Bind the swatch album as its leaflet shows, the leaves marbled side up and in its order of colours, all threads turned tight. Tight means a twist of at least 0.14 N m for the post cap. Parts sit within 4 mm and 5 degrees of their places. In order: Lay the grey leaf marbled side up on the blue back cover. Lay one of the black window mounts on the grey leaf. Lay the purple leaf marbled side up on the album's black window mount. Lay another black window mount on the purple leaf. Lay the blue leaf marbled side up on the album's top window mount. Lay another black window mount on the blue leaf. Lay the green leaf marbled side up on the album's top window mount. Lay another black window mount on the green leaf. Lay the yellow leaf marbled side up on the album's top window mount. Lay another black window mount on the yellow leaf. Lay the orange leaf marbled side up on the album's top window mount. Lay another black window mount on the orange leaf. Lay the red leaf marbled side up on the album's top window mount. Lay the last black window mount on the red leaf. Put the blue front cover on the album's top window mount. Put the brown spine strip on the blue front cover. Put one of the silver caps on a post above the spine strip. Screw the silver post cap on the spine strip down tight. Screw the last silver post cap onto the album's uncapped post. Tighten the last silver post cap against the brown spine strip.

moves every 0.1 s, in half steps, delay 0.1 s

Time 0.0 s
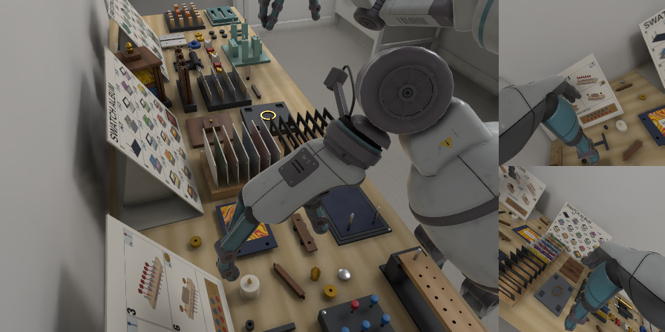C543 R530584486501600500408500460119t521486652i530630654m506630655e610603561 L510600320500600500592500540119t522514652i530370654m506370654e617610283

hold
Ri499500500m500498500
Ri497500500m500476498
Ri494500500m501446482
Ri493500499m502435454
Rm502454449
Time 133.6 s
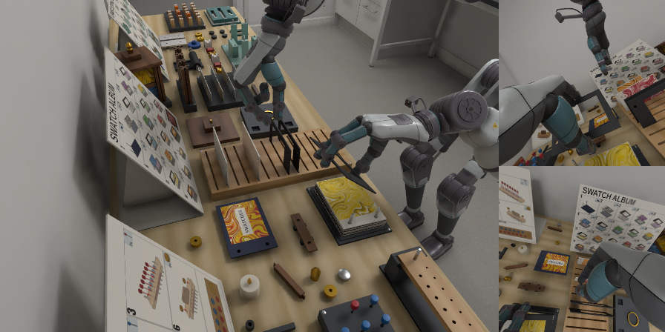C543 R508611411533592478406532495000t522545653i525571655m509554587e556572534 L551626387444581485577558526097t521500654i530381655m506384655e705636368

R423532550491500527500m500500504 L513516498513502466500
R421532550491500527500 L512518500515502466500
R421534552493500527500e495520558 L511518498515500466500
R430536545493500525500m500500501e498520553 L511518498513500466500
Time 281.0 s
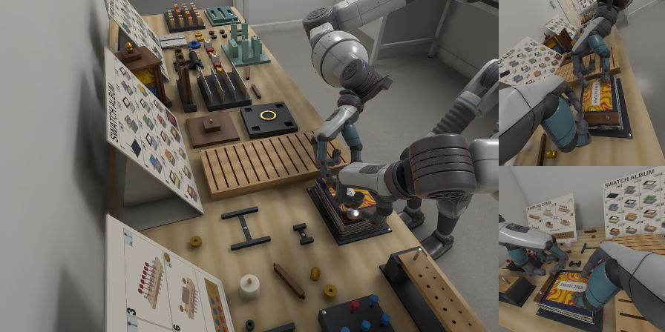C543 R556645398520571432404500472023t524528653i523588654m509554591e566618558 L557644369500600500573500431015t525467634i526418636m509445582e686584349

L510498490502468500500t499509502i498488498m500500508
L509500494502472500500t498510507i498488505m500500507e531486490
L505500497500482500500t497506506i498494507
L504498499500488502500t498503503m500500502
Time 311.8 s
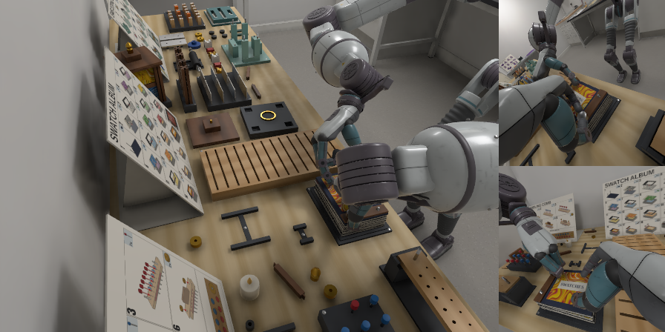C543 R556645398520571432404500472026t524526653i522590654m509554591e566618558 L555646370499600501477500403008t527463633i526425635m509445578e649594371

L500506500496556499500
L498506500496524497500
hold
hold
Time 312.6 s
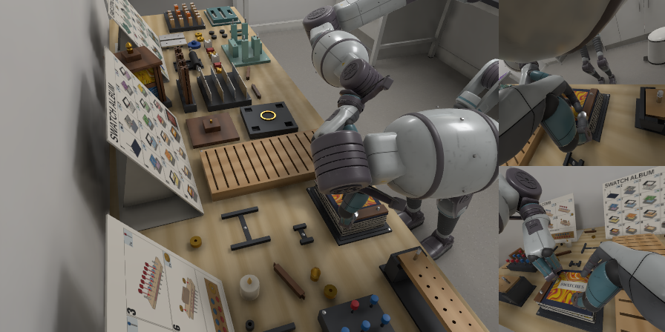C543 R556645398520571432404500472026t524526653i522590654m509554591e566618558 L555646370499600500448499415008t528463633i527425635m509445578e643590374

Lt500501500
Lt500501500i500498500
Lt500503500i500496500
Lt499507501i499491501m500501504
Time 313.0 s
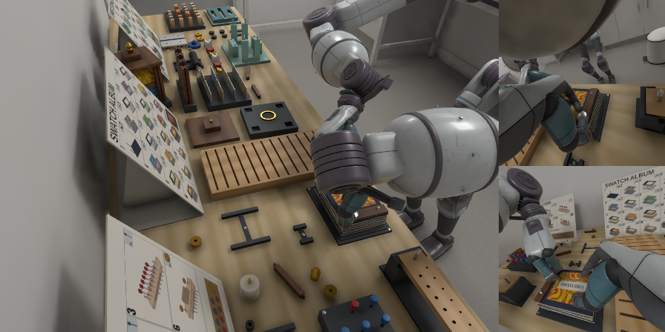C543 R556645398520571432404500472026t524526653i522590654m509554591e566618558 L555646370499600500447499415010t528465633i527423634m509445578e643589374

Lt497506501i498490501m500501508
Lt497502500i499495500m500501510
Lt498499500m500500508
Lt499498500m500500506
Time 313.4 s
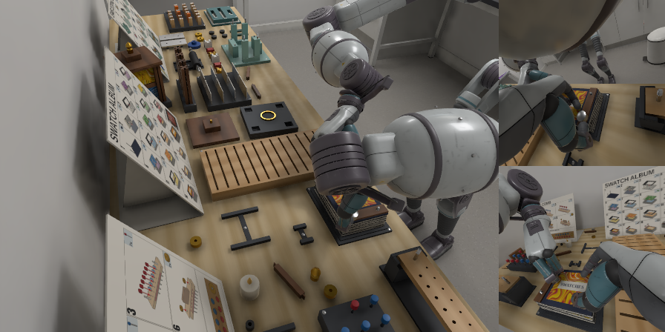C543 R556645398520571432404500472026t524526653i522590654m509554591e566618558 L555646370499600500447499415020t525470633i525414635m509446588e643589374

Lt499499500
L500498500
L500494500500494500500m500500501
L498496498500458500500
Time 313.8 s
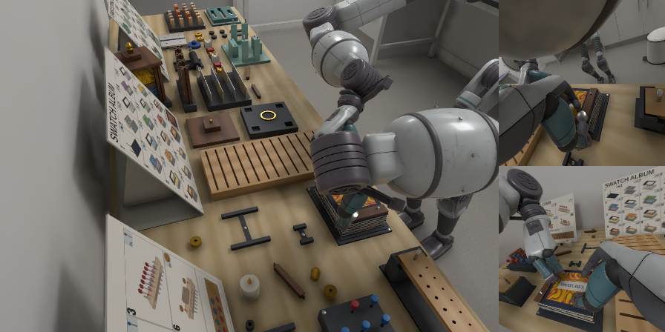C543 R556645398520571432404500472026t524526653i522590654m509554591e566618558 L555646370499600500448499415018t524469633i525415635m509446592e643589374

L497502495502418500500
L499504494502398500500e597534440
L499502494502394502500
L501500496503394505500
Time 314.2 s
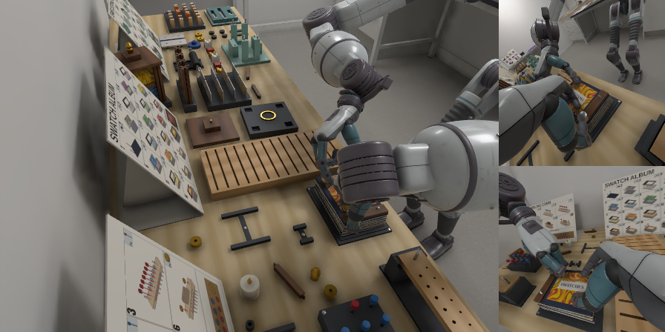C543 R556645398520571432404500472026t524526653i522589654m509554591e566618558 L554646369501600498506498400018t524469633i525415635m509446593e661595363

L501500496503396505500e623520447
L501498494503404505500
L501498496503412505500
L502502498503418505500
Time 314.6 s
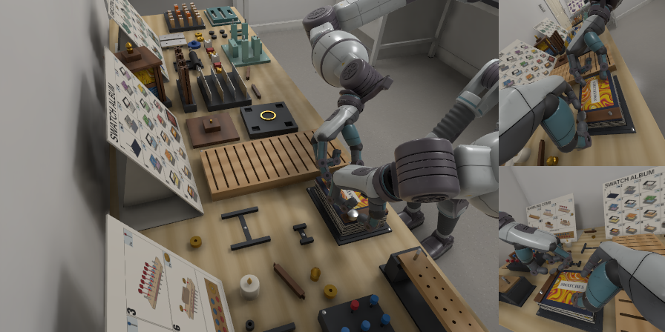C543 R556645398520571432404500472026t524526653i522590654m509554591e566618558 L555645368501600499572498431018t524469633i525415635m509446593e683598354

L502502498501422504500
L502502500501426504500e549512489
L500502502501438504500e533528500
L500508500499466504500
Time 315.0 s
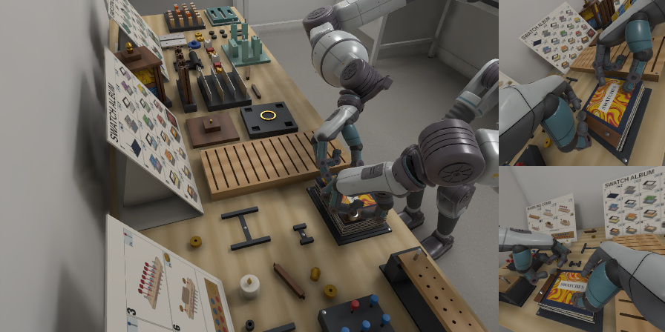C543 R556645398520571432404500472026t524526653i522590654m509554591e566618558 L555646368500600501599500486018t524469633i525415635m509446593e693600351

L498508500
L498506500
hold
hold
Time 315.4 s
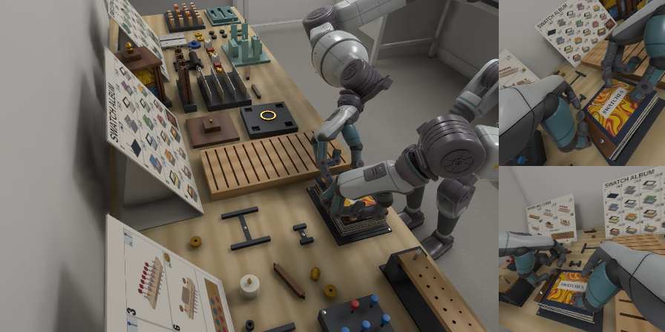C543 R556645398520571432404500472026t524526653i522590654m509554591e566618558 L555647368499600500600501490018t524469633i525415635m509446593e694601352

Lt500497500i500502500
Lt500495500i500505500
hold
Li501505500
Lt500503500i501504500
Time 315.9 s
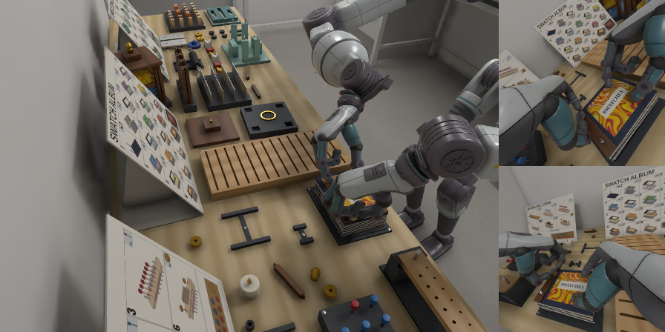C543 R556645398520571432404500472026t524526653i522590654m509554591e566618558 L555647368499600500600501490011t524465633i526421635m509446593e694601352

Li501504500
Li500504500
Lt500496499i500503499m500500499
Lt501490497i501508496m500500497
Lt501485494i502512493m500501496
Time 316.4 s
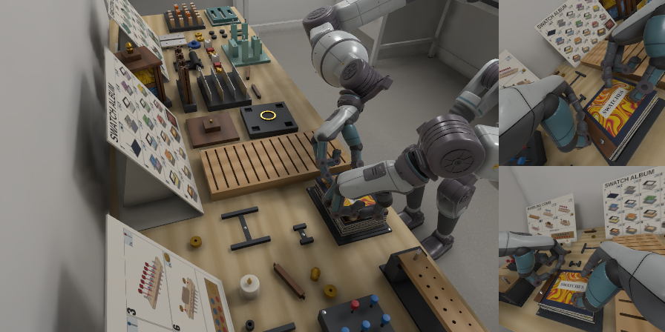C543 R556645398520571432404500472026t524526653i522590654m509554591e566618558 L555647368499600500600501490010t524465633i526424635m509446592e693601352

Lt501487495m500500496
Lt501486495i502514494m500500496
L500502500500512500500m500500496
L498502500500540500500m500500496e485492501
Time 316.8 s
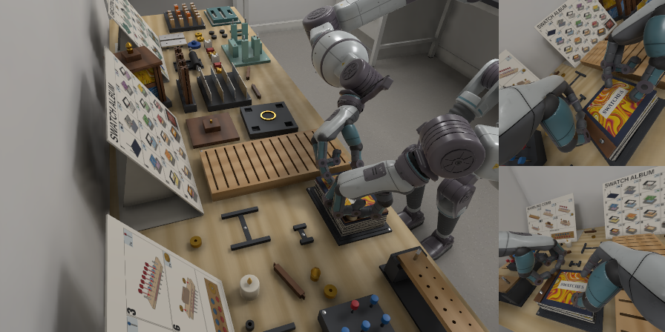C543 R556645398520571432404500472026t524526653i522590654m509554591e566618558 L555646368499600500599501489007t524463633i526424635m509446586e693601352

L498504502500562498500i503515493m500500496
L496504501500572498500
L496506501500578498500m500500497
L496506501500580500500
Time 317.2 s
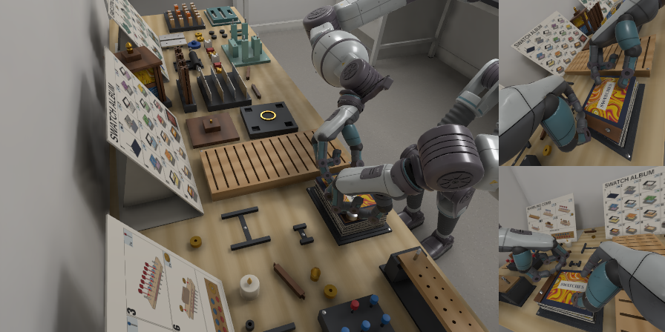C543 R556645398520571432404500472026t524526653i522590654m509554591e566618558 L555646369499600499580500440007t528463633i527425635m509446582e685601354

L496506499500560500500m500499498
L496508499500528498500
L498508498500508498500t494486494m500498498
L498508498
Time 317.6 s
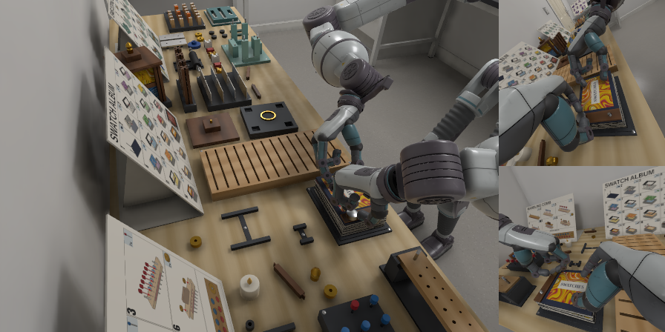C543 R556645398520571432404500472026t524526653i522590654m509554591e566618558 L555646369498600500561501421008t531463633i527425635m509445580e678601357

Lt497487495i503513493
Lt497494497i501507497
Lt499500500i499500500m500501501
Lt500501500
Lt500501500i500499500
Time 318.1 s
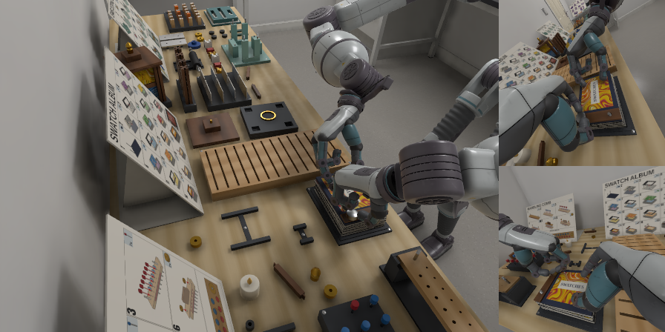C543 R556645398520571432404500472026t524526653i522590654m509554591e566618558 L555646369498600500560501420008t531464633i526425635m509445579e678601357

Lt500502500i500498500
Lt500502500i500498500
Lt499506500i499493500m500500501
Lt496509500i499489500m500501507
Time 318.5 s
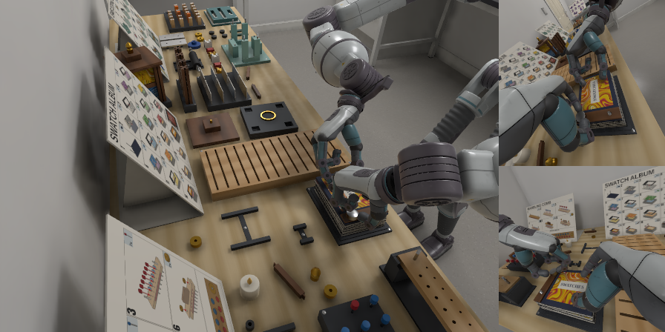C543 R556645398520571432404500472026t524526653i522590654m509554591e566618558 L554647369499600500560501420014t531467633i526421635m509445579e677601357

Lt495509500i498488500m500500507
Lt495509504i498490501m500500508
Lt497504503m500500507
Lt498501501
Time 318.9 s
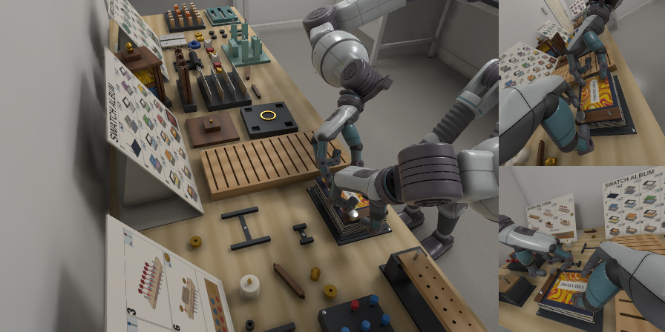C543 R556645398520571432404500472026t524526653i522590654m509554591e566618558 L554647369499600500560501420031t525478636i524407636m509446591e677601357

Lm499500503
hold
L498484500m500500501
L498460500e498474491
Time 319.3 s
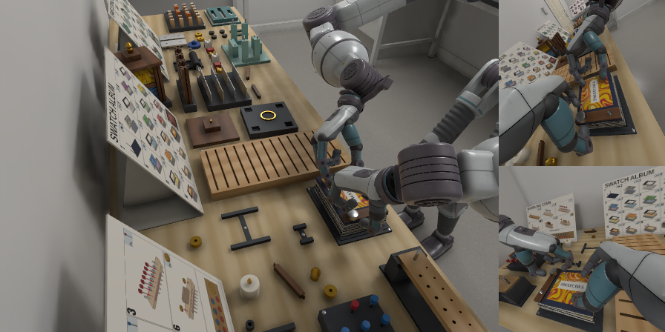C543 R556645398520571432404500472026t524526653i522590654m509554591e566618558 L554645369499600500560501420031t524477635i524407636m508446592e677601357

R499494504 L485450501500490500500e495474493
R499472506 L467460504502478502500e494486499
R512456523 L454476505503470507500
R535456548t499499500m499500502 L452490505503466507500
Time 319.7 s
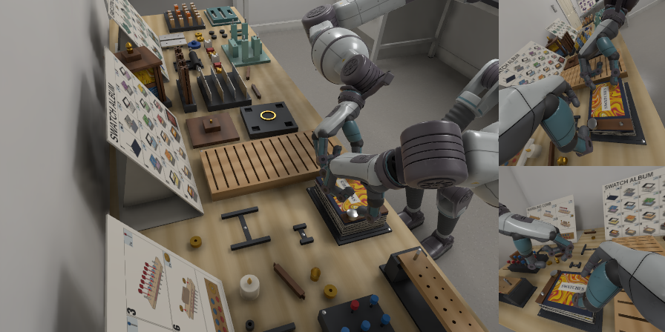C543 R557640400520571432404500472026t522526653i522590654m509554591e565616559 L548637369497600500571503430031t524477635i524407636m509446593e676597356

R553468563e499492555 L451496509503464507500
R562478569e503494560 L451498509502464509500
R565486572e507498560 L452500507500464508500
R566490570e509502559 L452504505500466508500
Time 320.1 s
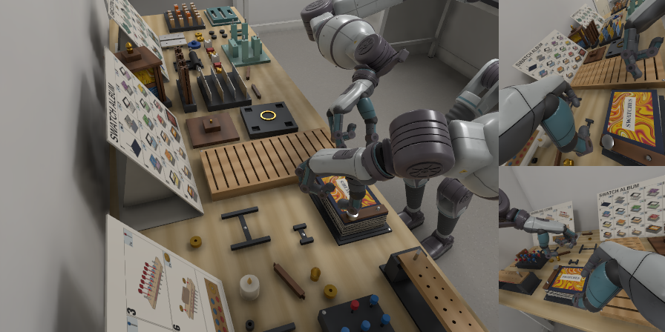C543 R569634415519571432404500473027t521525653i522590654m508554593e565615572 L537636371493600501587507451031t524477635i524407636m509446593e673598357

R561490565e508500553 L450500506502466509500
R554490559e507498546 L450500506502464509500
R540492545e507498536 L450500506500464508500
R525498527e504498521 L450500506500464508500
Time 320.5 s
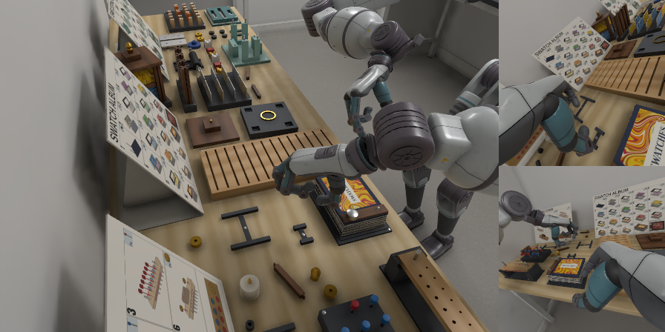C543 R580632427519571432404500473027t521525653i522590654m508554593e567616582 L526636372488599500596512476031t524477635i524407636m509446593e669598359

R513500515 L450500506500464508500
L450502506500464508500
L450500506500464508500
L449500508501466506500
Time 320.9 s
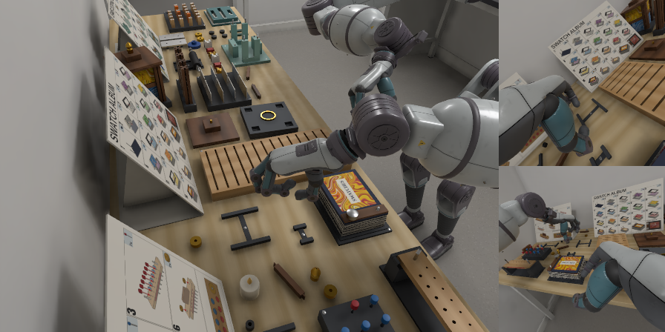C543 R582632429520571432404500472027t521525653i522590654m508554593e567616583 L515636373483599498598517503031t524477635i524407636m509446593e663599363

L453500509499468506500
L458500508498470508500
L467502504499476506500
L479502502499484504500e481498513
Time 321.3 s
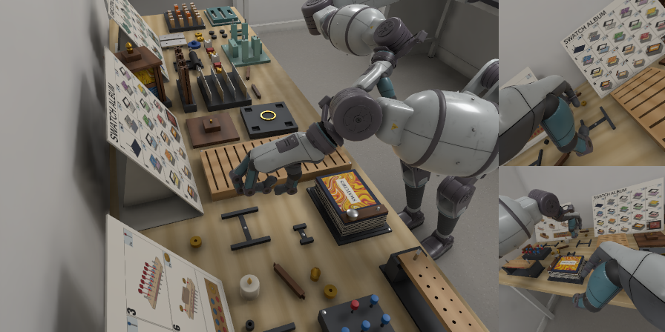C543 R582632429520571433404500472027t521525653i522590654m508554593e567616583 L506635375480598495595521524031t524477635i524407636m509446593e655601369

L490502500500490502500
R502500500
L500502502
hold
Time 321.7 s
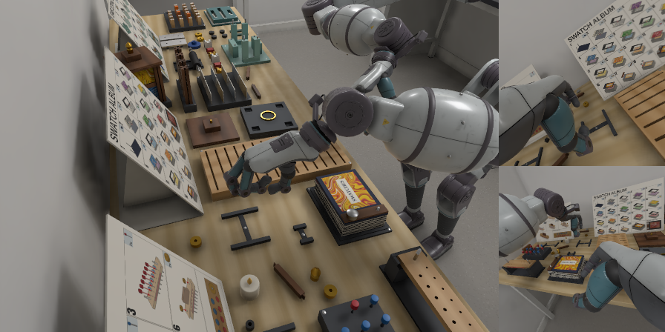C543 R582632429520571433404500472027t521525653i522590654m508554593e568615583 L504635375479598494594521528031t524477635i524407636m509446593e654600369

hold
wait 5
Lt501500500i500499501
Lt520489504i499486505m499500510
Lt549466499i502460507m498483542
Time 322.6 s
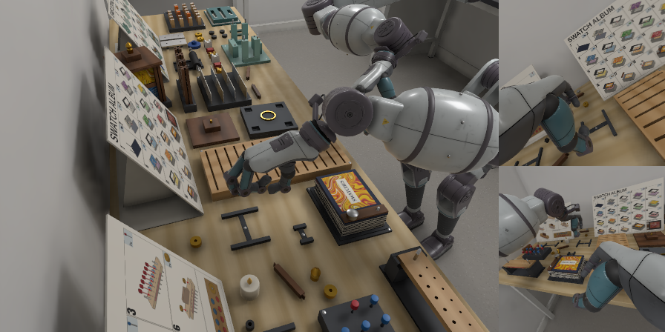C543 R582632429520571433404500472027t521525653i522590654m508554593e568615583 L504635375479598494594522528030t530475637i524402639m508446596e654600369

Lt560441483i505434492m497427560
Lt541426464i512438480m498375524
Lt502428457i510467483m500393491
Lt487454468i508488490m501446475
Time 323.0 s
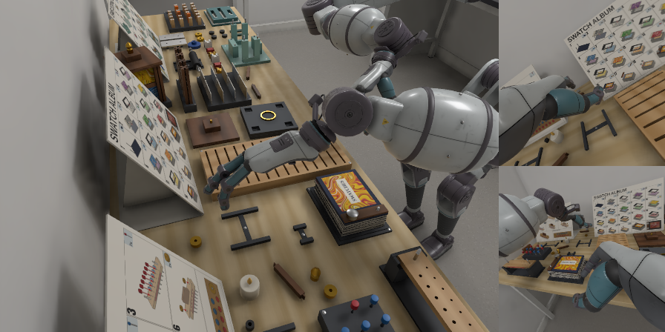C543 R582632429520571433404500472027t521525653i522590654m508554593e568615583 L504635375479598494594522528044t593394604i534330626m506329643e654600369

Lt486480486i503495495
Lt492499503i497512512m500510507
Lt493518514i489550532m499559523
Lt484536518i490590532m500611498
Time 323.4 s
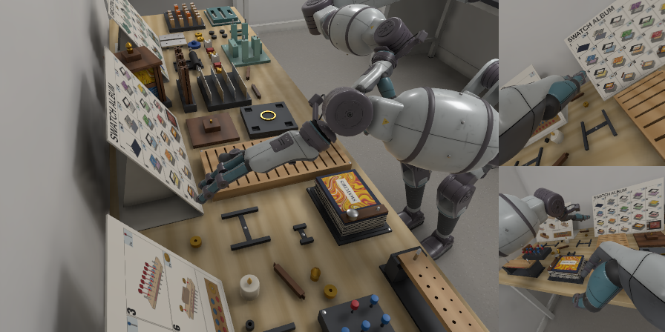C543 R582632429520571433404500472027t521525653i522590654m508554593e568615583 L504635375479598494594522528017t575380599i531345640m506340647e654600369

Lt472549509i495592515m502605458
Lt462549495i499556500m503559441
Lt472533493
Lt484517495i500505499m501503487
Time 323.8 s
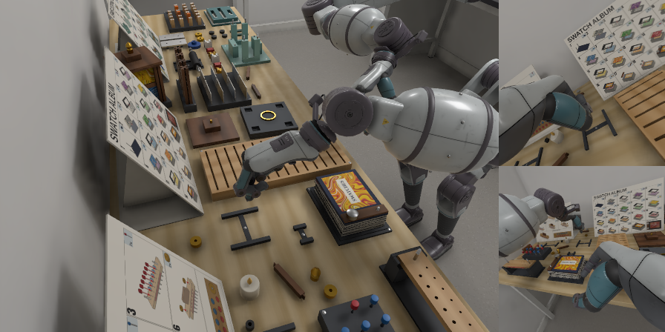C543 R582632429520571433404500472027t521525653i522590654m508554593e568615583 L504635375479598494594522528000t542437607i525437655m508445597e654600369

Lt489506494i501503499m501501495
Lt495502495i501504499 B502500500
Li501506498m500500499 B510500500
Lt498501498i500502499 B523500500
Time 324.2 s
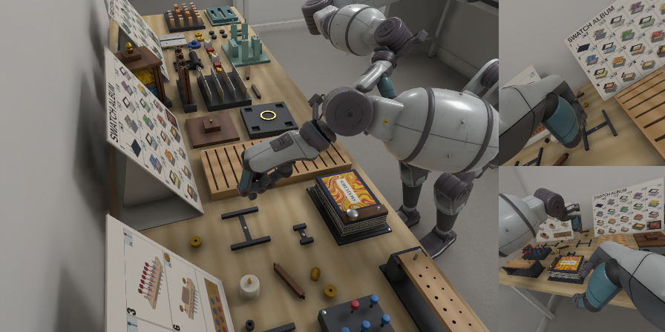C543 R581631428519571432404500472027t521525653i522590654m508554593e566615583 L503634374479598494594522528000t531445601i526439654m509446593e652600369

Li500502499 B538500500
Li500501500 B550500500
Li500501500 B556500500
B557500500
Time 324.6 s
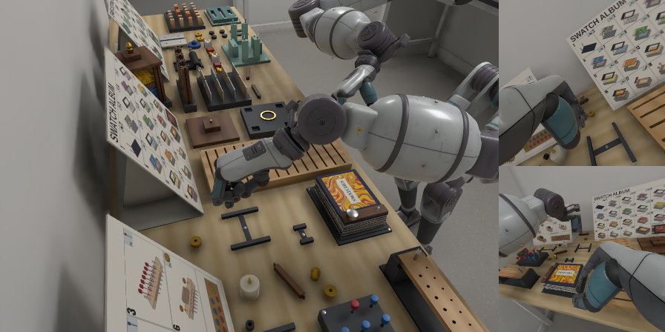C543 R563632420520571433404500472027t521525653i522590654m508554593e548616574 L485636365479598494594522528000t529445600i526440654m509446593e634600360

Li500501500 B554500500
B545500500
B532500500
B517500500
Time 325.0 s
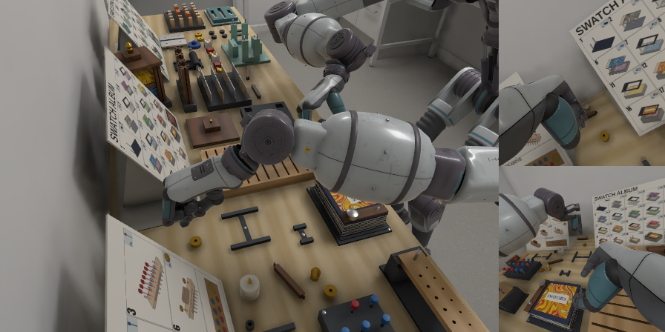C543 R544632410520571433404501472027t521525653i522590654m508554593e530615565 L466637356480598495594521528000t529445600i526440654m509446593e616600351

hold
hold
hold
hold
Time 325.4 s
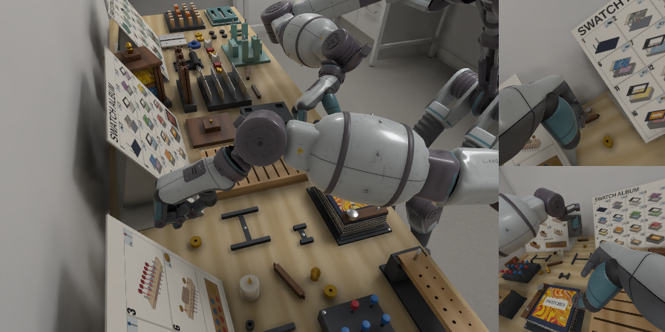C543 R545631411520571432404500472027t521525653i522590654m508554593e529615565 L467634356479598494594522528000t529445600i526440654m509446593e616600351

hold
hold
hold
hold
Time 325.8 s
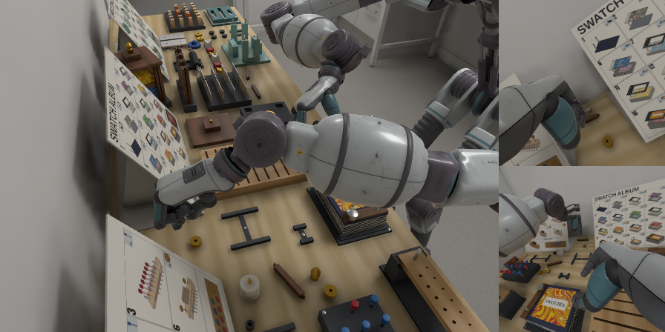C543 R544632410520571433404500472027t521525653i522590654m508554593e529615564 L466636356479598494594521528000t529445600i526440654m509446593e615600351

hold
hold
L474508489
L445512479
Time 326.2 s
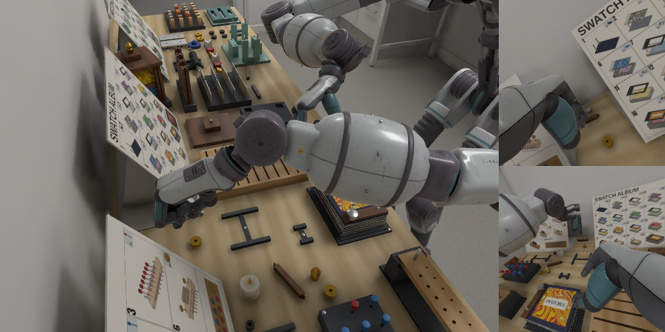C543 R544632410520571433404500472027t521525653i522590654m508554593e529615564 L464636355479598494594521528000t529445600i526440654m509446593e614600352

L420518472
L409522466
L415532467
L432540472
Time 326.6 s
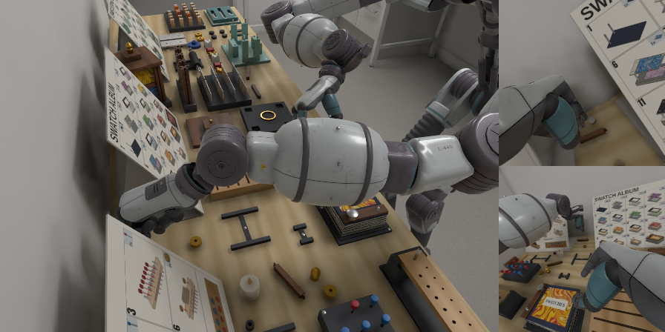C543 R544632410520571433404500472027t521525653i522590654m508554593e529615564 L446641348480598495594520528000t529445600i526440654m509446593e596596366

L462538484
L489528496
L501516496
L500506498
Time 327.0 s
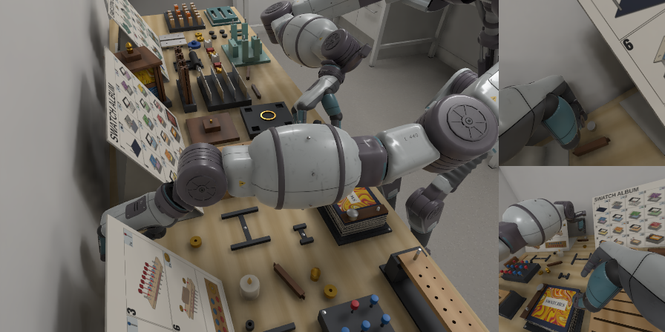C543 R544632410520571433404500472027t521525653i522590654m508554593e529615564 L442648346480598495594521528000t529445600i526440654m509446593e590596373

hold
hold
hold
hold
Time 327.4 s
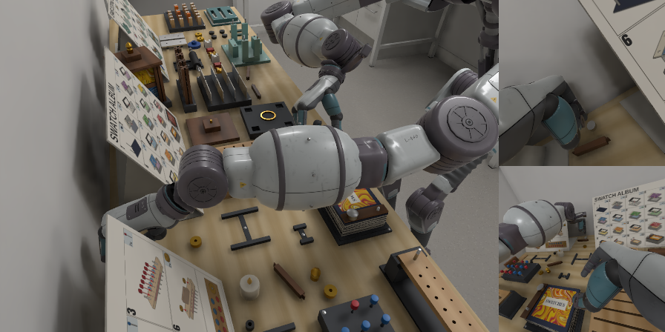C543 R544632410520571433404500472027t521525653i522590654m508554593e529615564 L441648346479598494594521528000t529445600i526440654m509446593e590597373

L501516504
L502530509e504510501
L501530506498500500500e502508500
L500518500e500506502
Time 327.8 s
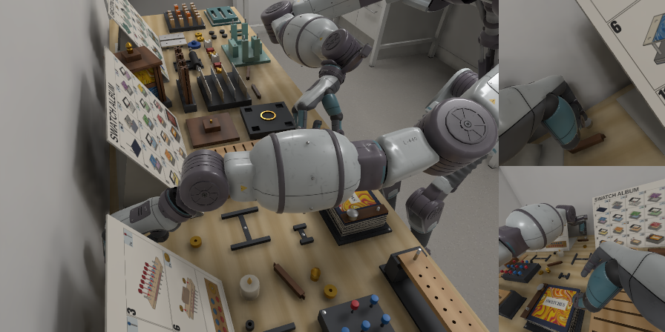C543 R544632410520571433404500472027t521525653i522590654m508554593e529616564 L442653347479598494594522528000t529445600i526440654m509446593e590598374

L500510500e499502504
hold
hold
hold
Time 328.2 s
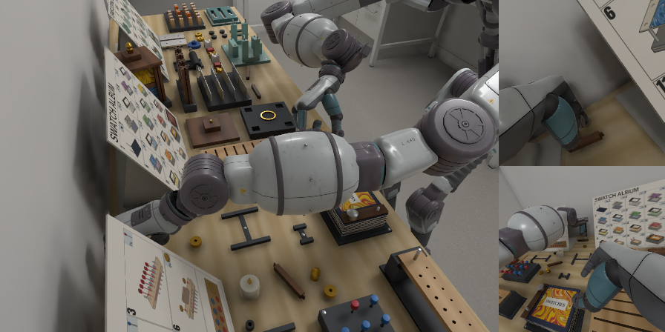C543 R544632410520571433404500472027t521525653i522590654m508554593e529615564 L442654347479598494594522528000t529445600i526440654m509446593e590598374

hold
hold
L500502500
L500504500
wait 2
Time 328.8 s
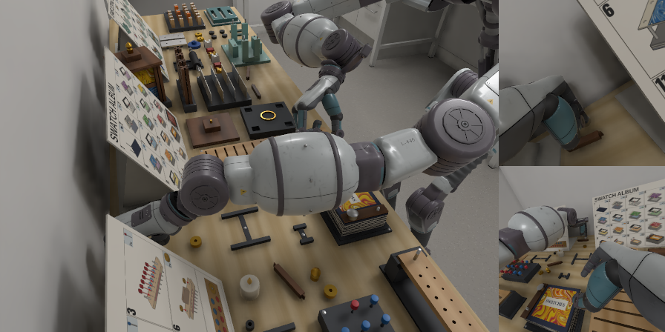C543 R544632410520571433404500472027t521525653i522590654m508554593e529615564 L442655347479598494594522528000t529445600i526440654m509446593e590599374

hold
L500502500
L500504500
hold
Li500501500
hold
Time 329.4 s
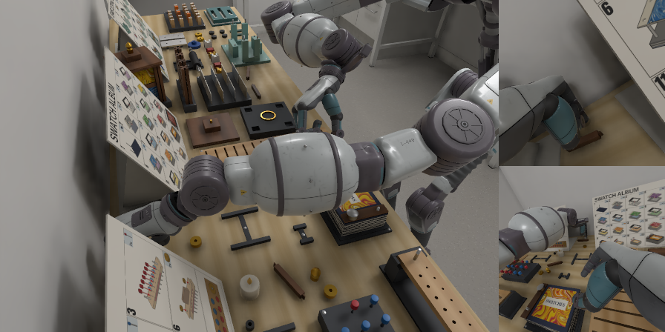C543 R544632410520571433404500472027t521525653i522590654m508554593e529615564 L442655347479598494594522528000t529445600i526440654m509446593e590599374

hold
L500504500
L500506500
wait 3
L500506502
L497506516
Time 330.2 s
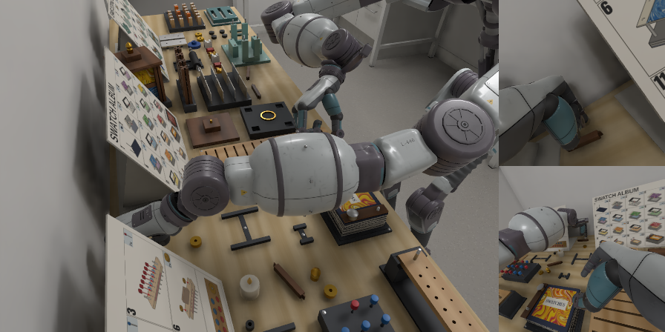C543 R544632410520571433404500472027t521525653i522590654m508554593e529615564 L442655347479598494594522528000t529446600i526440654m509446593e590599374

L492506529500500500500
L490504539i500501500
L492502539i500501500
L499502538i500499500
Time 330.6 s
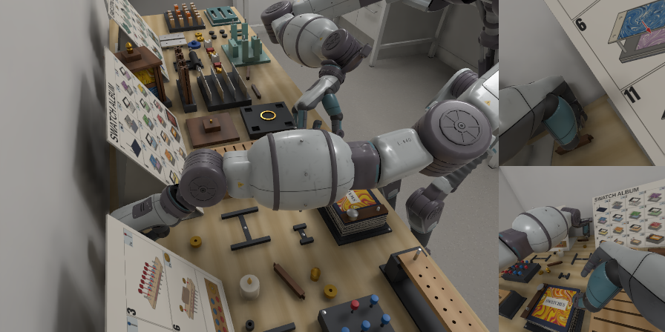C543 R544632410520571433404500472027t521525653i522590654m508554593e529615564 L440655356479598494594522528000t529446600i526440654m509446593e590600376

L507500536i500501500
L519502530i500501500
L526500523i500499500
L533500517i500501500
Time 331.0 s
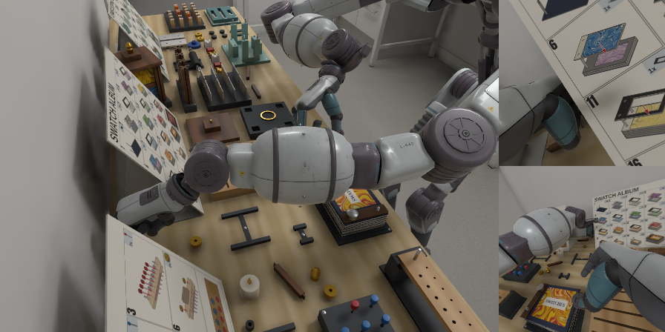C543 R544632410520571433404500472027t521525653i522590654m508554593e529615564 L444656362479598493593522528000t529446600i526440654m509446593e594604372

L536500513i500501500e536510464
L533502509i500499500
L525498507i500501500
L513494505
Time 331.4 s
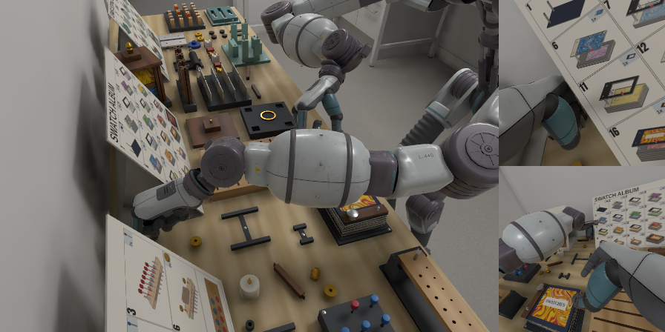C543 R544632410520571433404500472027t521525653i522590654m508554593e529615564 L451655364479597493593522528000t529446600i526440654m509446593e601606365

L504486501
L501472496
L501462494
L501464496
